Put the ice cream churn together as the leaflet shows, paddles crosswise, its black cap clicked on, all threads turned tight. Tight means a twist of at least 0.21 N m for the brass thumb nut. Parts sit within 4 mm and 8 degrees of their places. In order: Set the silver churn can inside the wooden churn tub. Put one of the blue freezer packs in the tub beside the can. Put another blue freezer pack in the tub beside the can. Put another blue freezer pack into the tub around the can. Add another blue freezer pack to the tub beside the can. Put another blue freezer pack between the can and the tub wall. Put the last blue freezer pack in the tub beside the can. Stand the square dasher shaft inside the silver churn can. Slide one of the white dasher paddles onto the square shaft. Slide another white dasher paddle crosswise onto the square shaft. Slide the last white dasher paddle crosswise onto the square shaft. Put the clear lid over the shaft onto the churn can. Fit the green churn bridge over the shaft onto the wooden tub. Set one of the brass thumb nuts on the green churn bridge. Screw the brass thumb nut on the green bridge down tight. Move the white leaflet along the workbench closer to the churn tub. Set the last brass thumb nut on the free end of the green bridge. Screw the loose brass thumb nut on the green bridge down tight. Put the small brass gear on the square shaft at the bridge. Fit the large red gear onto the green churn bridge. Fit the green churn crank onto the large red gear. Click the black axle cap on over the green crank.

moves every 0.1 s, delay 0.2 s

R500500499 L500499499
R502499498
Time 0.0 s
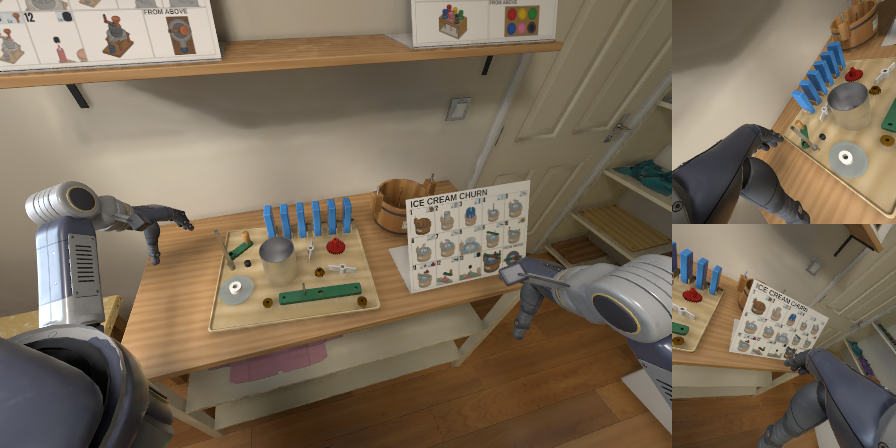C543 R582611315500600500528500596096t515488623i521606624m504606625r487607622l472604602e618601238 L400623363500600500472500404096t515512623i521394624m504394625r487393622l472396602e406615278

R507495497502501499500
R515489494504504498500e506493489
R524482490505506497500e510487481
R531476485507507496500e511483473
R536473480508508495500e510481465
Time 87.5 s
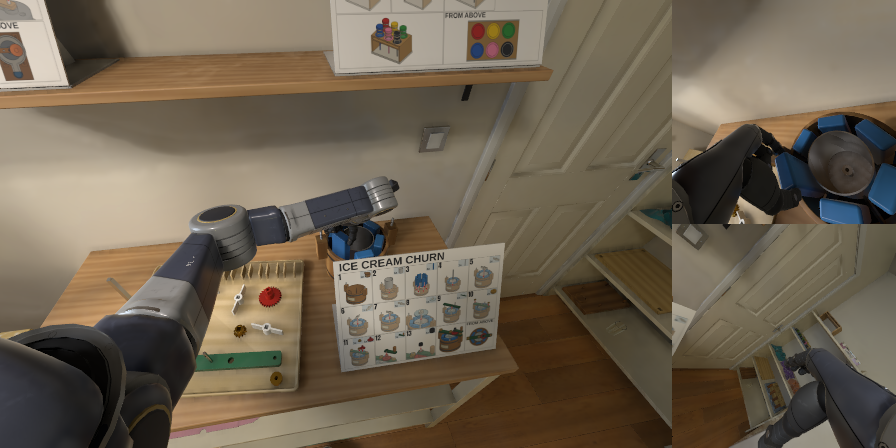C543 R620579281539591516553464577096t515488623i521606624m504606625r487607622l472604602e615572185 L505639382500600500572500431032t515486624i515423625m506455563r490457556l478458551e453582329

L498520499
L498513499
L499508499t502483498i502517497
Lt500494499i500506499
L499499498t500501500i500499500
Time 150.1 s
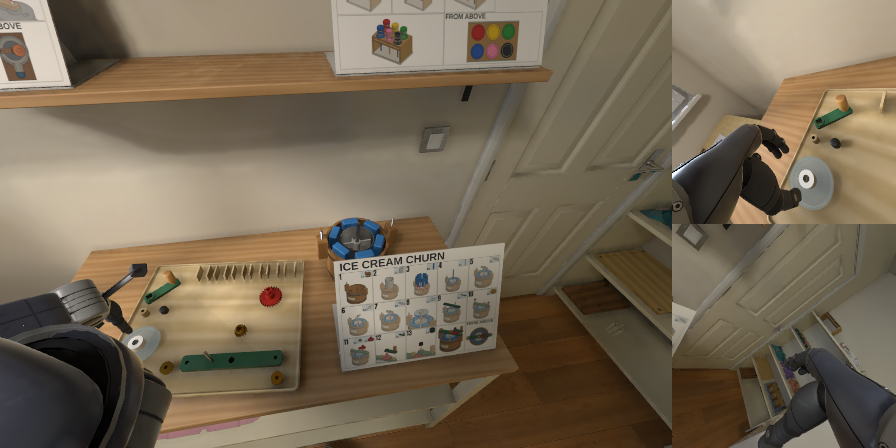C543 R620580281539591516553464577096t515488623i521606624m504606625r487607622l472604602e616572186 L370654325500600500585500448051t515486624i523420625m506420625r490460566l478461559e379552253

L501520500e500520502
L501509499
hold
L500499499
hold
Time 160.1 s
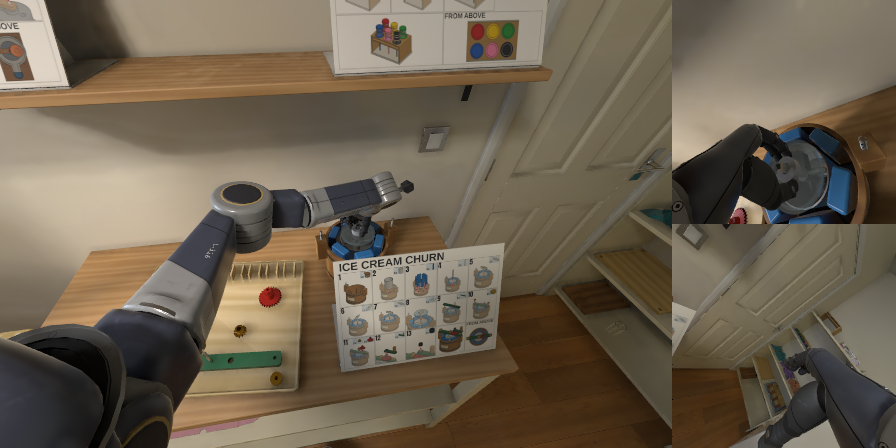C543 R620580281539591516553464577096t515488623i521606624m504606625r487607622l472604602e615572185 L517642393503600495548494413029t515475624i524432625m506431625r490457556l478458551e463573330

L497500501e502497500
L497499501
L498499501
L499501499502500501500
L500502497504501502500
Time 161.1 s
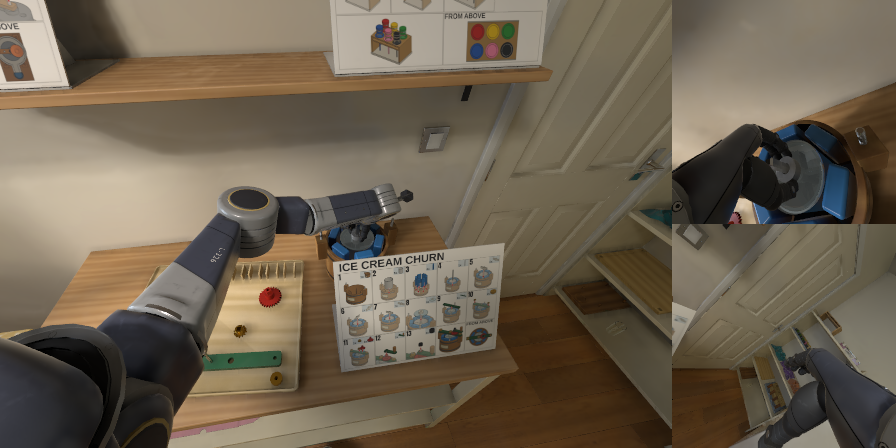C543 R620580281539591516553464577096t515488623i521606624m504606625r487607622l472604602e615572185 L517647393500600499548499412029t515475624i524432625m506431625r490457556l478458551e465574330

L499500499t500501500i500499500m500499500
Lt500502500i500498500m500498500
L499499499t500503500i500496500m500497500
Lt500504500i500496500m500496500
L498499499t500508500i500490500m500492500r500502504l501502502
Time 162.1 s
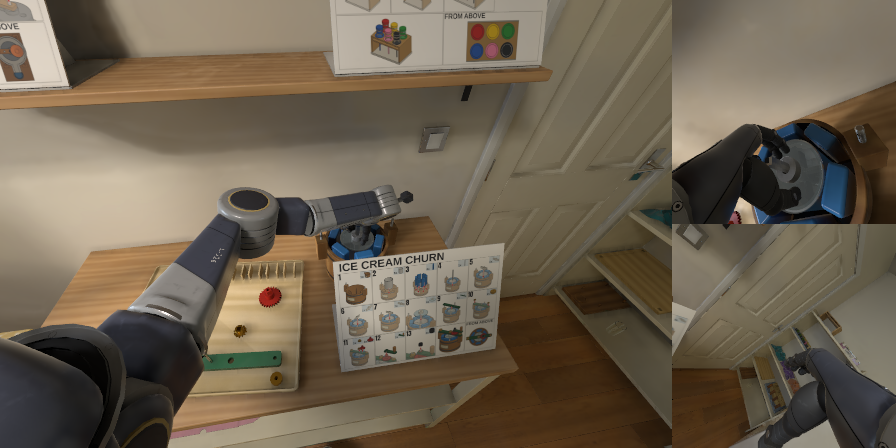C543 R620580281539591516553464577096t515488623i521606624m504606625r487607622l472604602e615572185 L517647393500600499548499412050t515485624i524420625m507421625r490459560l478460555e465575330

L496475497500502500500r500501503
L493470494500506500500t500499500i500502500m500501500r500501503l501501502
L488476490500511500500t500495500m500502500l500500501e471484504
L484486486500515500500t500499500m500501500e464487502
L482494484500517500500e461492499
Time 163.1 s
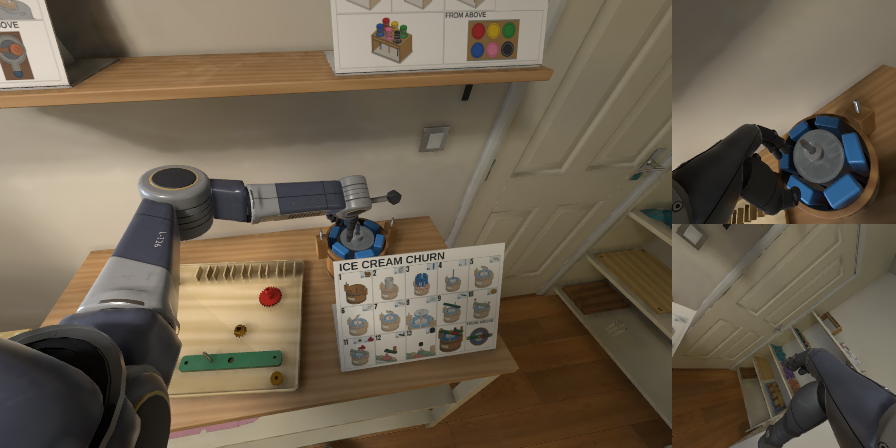C543 R620579281539591516553464577096t515488623i521606624m504606625r487607622l472604602e616572185 L508634384500600500513500401048t515485624i524422625m507422625r490460566l479461559e439564330

L483502484500518500500
L483502484500518500500
L483503483500517500500e471495486
L483503483500517499500e473495485
L483502484500518499500e474496484
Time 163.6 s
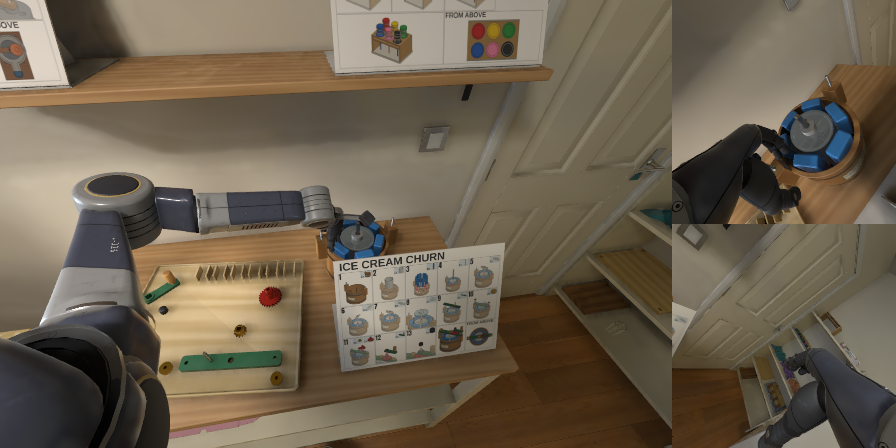C543 R620579281539591516553464577096t515488623i521606624m504606625r487607622l472604602e616572185 L499635376499600499478499402048t515485624i524422625m507422625r490460566l479461560e420564324

L483502485500518500500e477494485
L483502485500518500500e481491485
L484502484499518500500e482491485
L484502484499518500500e483491485
L484503485500518500500e485492486
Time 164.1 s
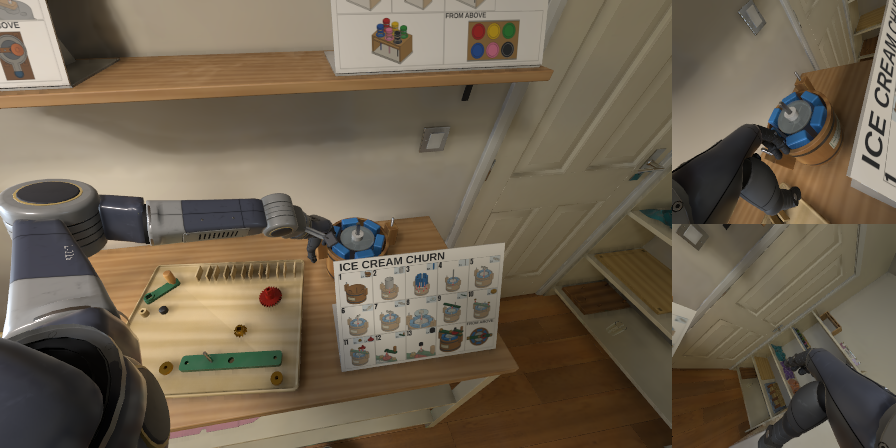C543 R620579281539591516553464577096t515488623i521606624m504606625r487607622l472604602e616572185 L490637367500600500447500415048t515485624i524422625m507422625r490460566l479461560e407560315

L484502485500518500500e486495486
L484502485500518500500e487501486
L485502485500518500500e484509483
L485502485500518500500e485515484
L485503485500518500500
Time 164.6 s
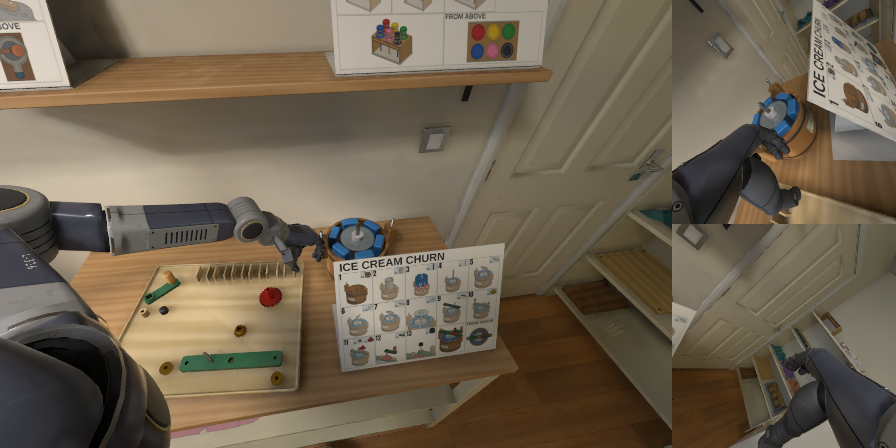C543 R620580281539591516553464577096t515488623i521606624m504606625r487607622l472604602e616572185 L481638359499600500421499438048t515485624i524422625m507422625r490460566l479461560e398558307

L485502486500518500500
L485502486500518500500
L486502486500518500500
L486502485500519500500e496512491
L485502486500519500500e497508493
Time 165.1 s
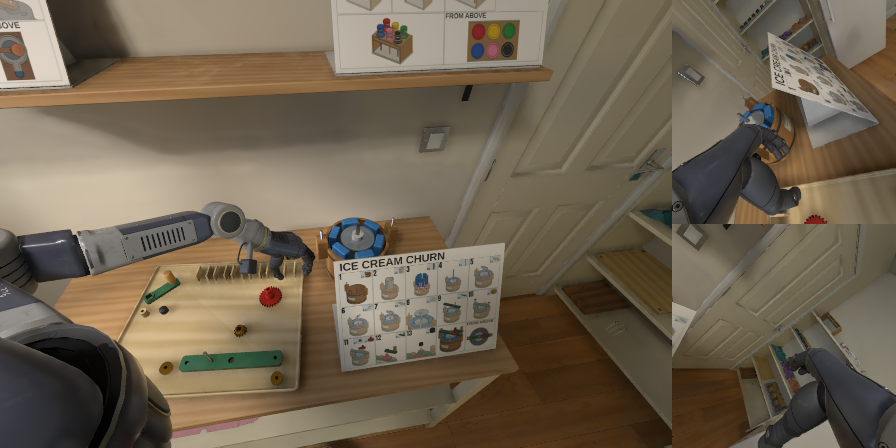C543 R620579281539591516553464577096t515488623i521606624m504606625r487607622l472604602e616572186 L473640352500600500405500468048t515485624i524422625m507422625r490460566l479461560e391567298

L486502486500518500500
L486502486499518500500
L486502486499518500500
L486502486500518500500
L486502486500517500500e500499500
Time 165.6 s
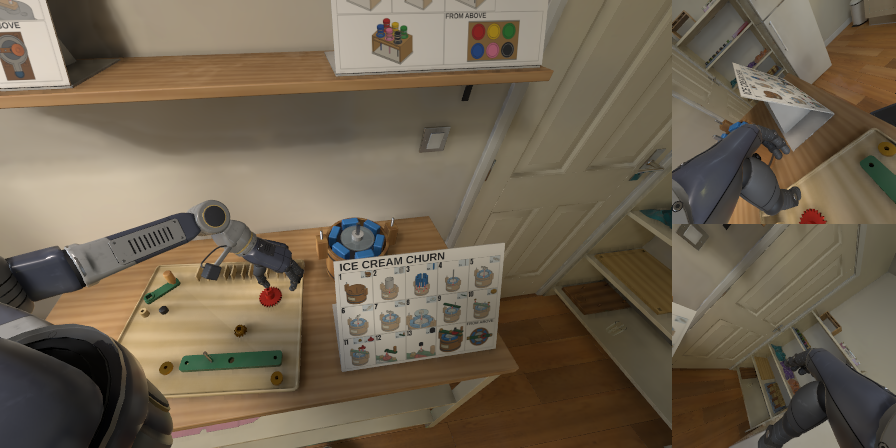C543 R620579281539591516553464577096t515488623i521606624m504606625r487607622l472604602e616572186 L465641344500600500400500503048t515485624i524422625m507422625r490460566l479461560e389573293

L486502486500517500500
L486502487500518500500
L487502487500518501500
L487502487500518501500
L486502487500518500500e501497503
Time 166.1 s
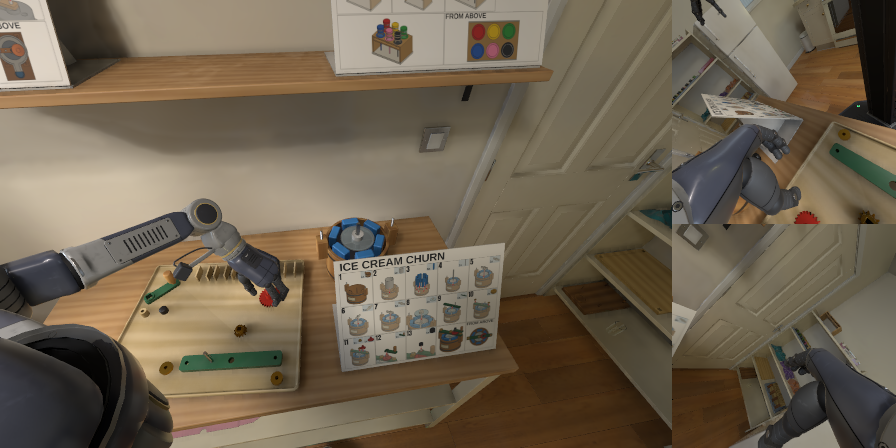C543 R620579281539591516553464577096t515488623i521606624m504606625r487607622l472604602e616572186 L458642337501600500407501537048t515485624i524422625m507422625r490460566l479461560e388574292

L487502486499518500500e501497503
L487502486499518501500e501497503
L487502487500518500500e501496503
L486502487500517500500
L486502487500517500500
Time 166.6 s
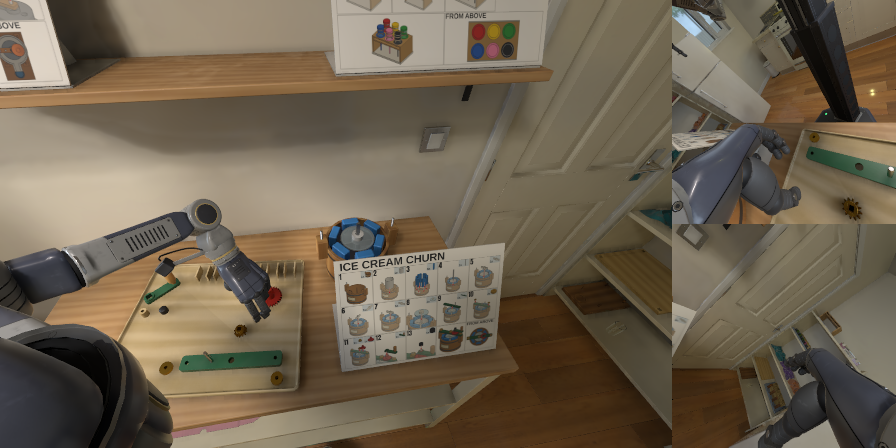C543 R620579281539591516553464577096t515488623i521606624m504606625r487607622l472604602e616572186 L450644330500600500425500566048t515485624i524422625m507422625r490460566l479461560e389573292

L486502486500518500500
L487502486500518501500
L487503487500518501500e500494502
L487503487500518500500e500493502
L487504487500518500500e500496501
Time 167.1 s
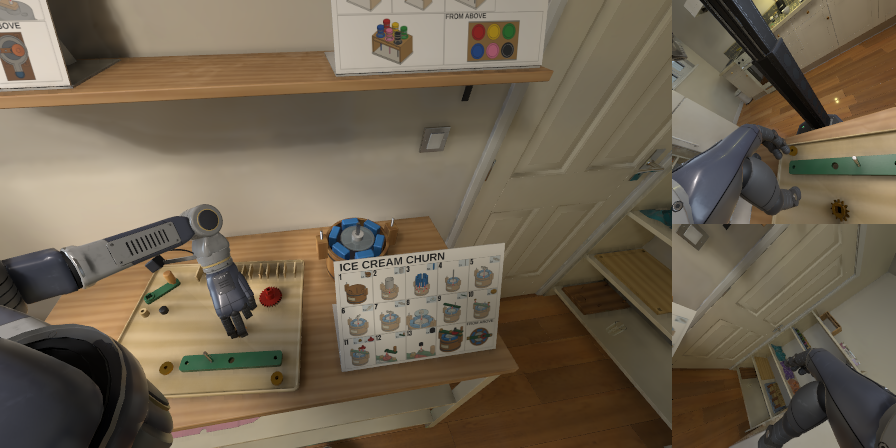C543 R620579281539591516553464577096t515488623i521606624m504606625r487607622l472604602e616572186 L443645323500600500452500588048t515485624i524422625m507422625r490460566l479461559e388572292

L487507487500517500500e500499500
L487510486500517500500e500499500
L489517488500515500500
L492525492500511501500
L495526495500506501500
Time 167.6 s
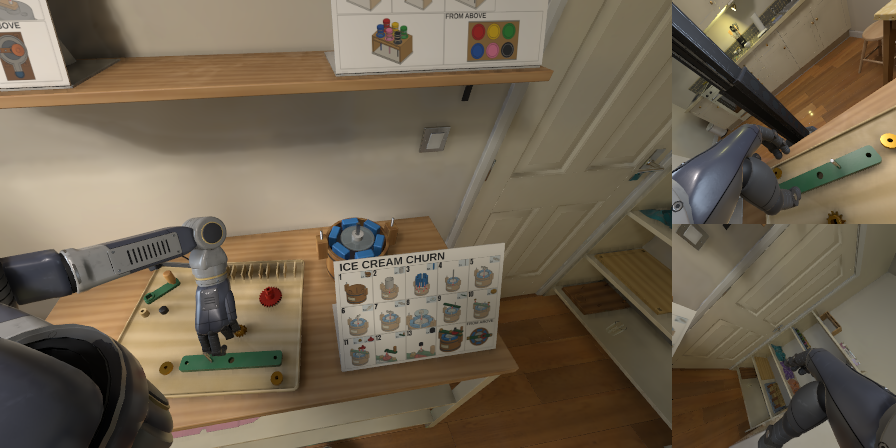C543 R620579281539591516553464577096t515488623i521606624m504606625r487607622l472604602e616572186 L436649316501600500484500599048t515485624i524422625m507422625r490460566l479461560e388570292

L498521498
L500512499
hold
L500500499
hold
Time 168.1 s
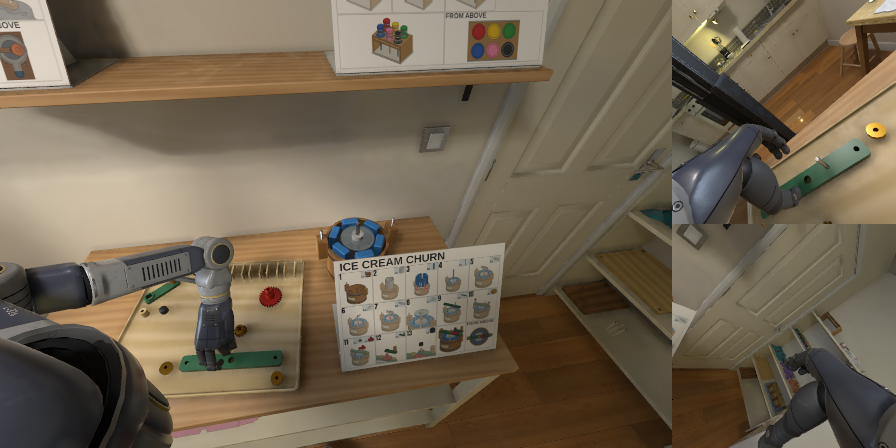C543 R620579281539591516553464577096t515488623i521606624m504606625r487607622l472604602e616572186 L433660314500600500495500600048t515485624i524422625m507422625r490460566l479461559e389575293

hold
hold
hold
L501500499
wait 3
L500507499
L501516500e504507504
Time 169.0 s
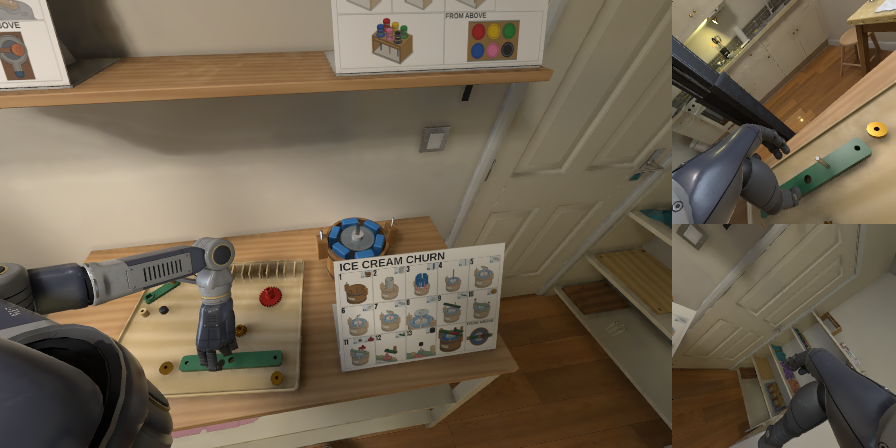C543 R620579281539591516553464577096t515488623i521606624m504606625r487607622l472604602e616572186 L434660314500600500495500600048t515485624i524422625m507422625r490460566l479461559e390576293

L501526500e507513506
L501533500e509518506
L501530500500499499500e509518505
L501524500
L500519499500500500500
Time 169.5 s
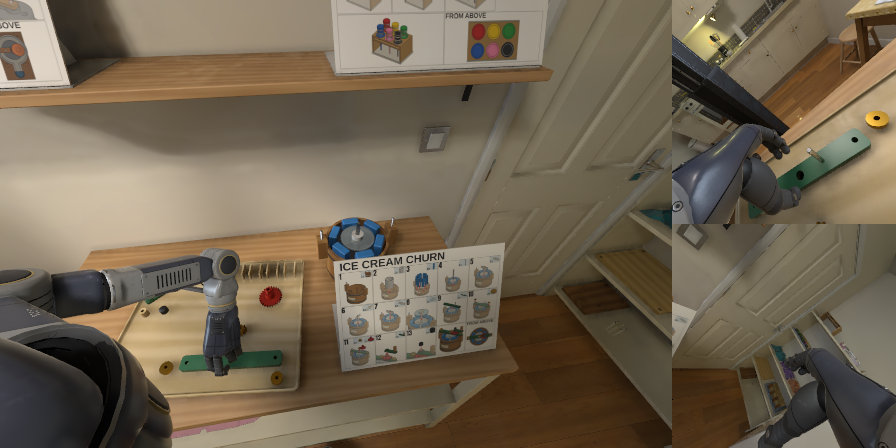C543 R620579281539591516553464577096t515488623i521606624m504606625r487607622l472604602e616572186 L434671314500600500495500600048t515485624i524422625m507422625r490460566l479461559e392581295

L500515498t500496500i500504500m500504500
L500508499t500495500i500505500m500505500
Li500505500m500505500
Lt500496500i500505500m500505500
Lt500496500i500505500m500505500
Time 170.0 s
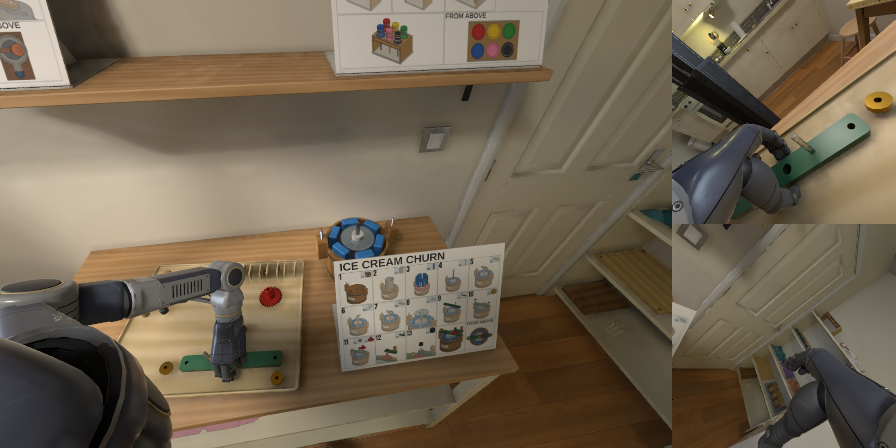C543 R620579281539591516553464577096t515488623i521606624m504606625r487607622l472604602e616572186 L434681315500600499494501600043t515483624i524425625m507425625r490460566l479461559e395587296

Lt500495500i500505500m500505500
Li500499500m500499500
Lt500495500
Lt500494500
Lt500494500
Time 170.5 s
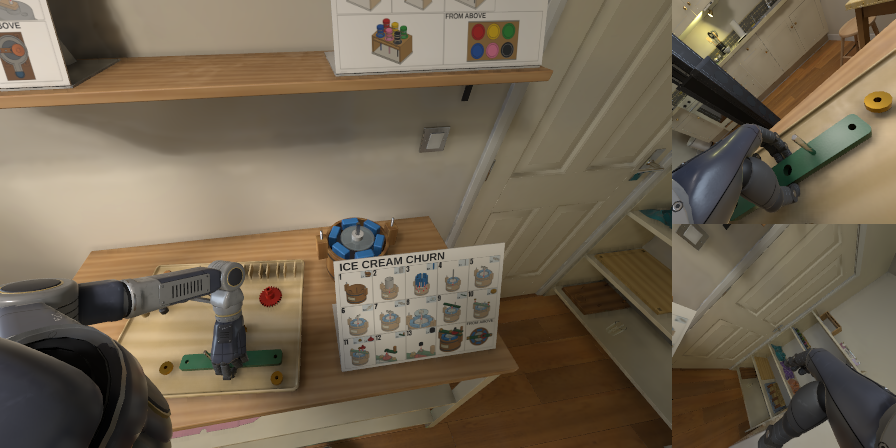C543 R620579281539591516553464577096t515488623i521606624m504606625r487607622l472604602e616572186 L434681315500600500494500600036t515480625i524430626m507429625r490460566l479461560e395587296

Lt500493500
Lt500493500
Lt500491498i499504499m500504499
Lt502478494i499510498m499510497r500499498l500500498
Lt503467488i498516496m499515495r500500497l501500497
Lt504465487i498516496m499515495
Li498517495m499516494r500500497l501499497
Lr500500497
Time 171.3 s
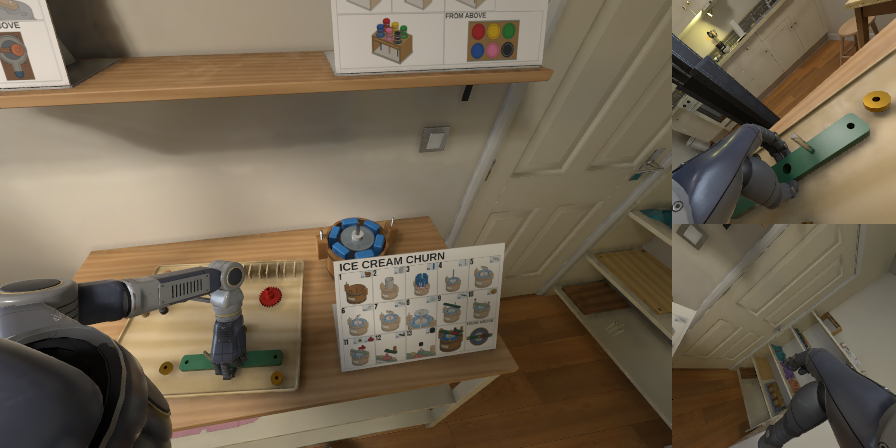C543 R620579281539591516553464577096t515488623i521606624m504606625r487607622l472604602e616572186 L434681315500600500494500600030t515475624i524430625m506430625r490460564l479461557e395587296

Ll500500498
Lr500500497l500500498
hold
Lr499499497l500499498
L500499498
L500492498
